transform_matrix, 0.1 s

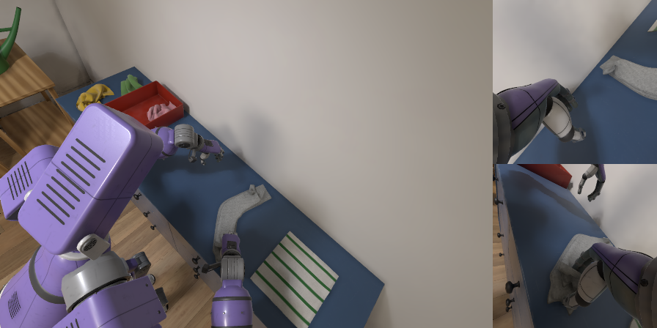R 412 -136 19, 0 0 -100, 63 78 0, 56, tips 15 11 125, 21 82 126, 4 82 125, -13 82 121. L 544 200 102, 0 0 -100, -98 17 0, 46, tips 15 -17 124, 21 -77 125, 4 -77 125, -13 -78 122. Base. Camera 218 -275 1000, 42 36 -83, 81 -57 16
right matrix: -0.777 0.629 -0.002 0.412 0.629 0.777 0.001 -0.136 0.002 -0.001 -1.000 0.019; gripper: 0.056; thumb: 0.015 0.011 0.125; index: 0.021 0.082 0.126; middle: 0.004 0.082 0.125; ring: -0.013 0.082 0.121
left matrix: -0.175 -0.985 0.002 0.544 -0.985 0.175 0.000 0.200 0.000 -0.002 -1.000 0.102; gripper: 0.046; thumb: 0.015 -0.017 0.124; index: 0.021 -0.077 0.125; middle: 0.004 -0.077 0.125; ring: -0.013 -0.078 0.122
base: 0.000 0.000 0.000

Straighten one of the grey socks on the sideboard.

right matrix: -0.777 0.630 -0.002 0.411 0.630 0.777 0.000 -0.136 0.002 -0.001 -1.000 0.015; index: 0.021 0.083 0.126; middle: 0.004 0.083 0.125
left thumb: 0.015 -0.016 0.124
